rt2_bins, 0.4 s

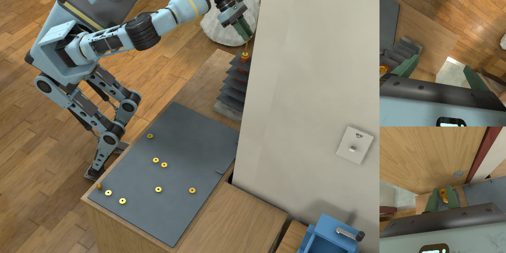R 694 -62 1129, 70 -22 -68, -30 -95 1, 20. L 566 162 1130, 0 0 -100, 0 100 0, 110. Base. Camera 854 -1401 2143, -17 64 -75, 96 29 2

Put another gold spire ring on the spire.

0 128 128 123 128 128 128 232 128 128 128 128 128 128 0 128 128 128
